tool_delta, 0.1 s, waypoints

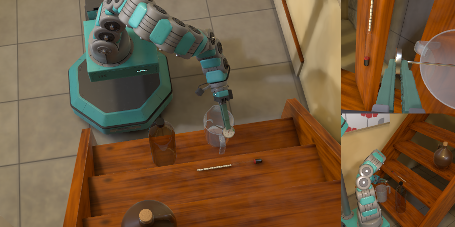R 152 1801 861, 19 57 -80, -21 82 53, 8. Camera 1812, -3 89 45, 100 3 0

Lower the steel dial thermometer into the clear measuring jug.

R500505502500500500497
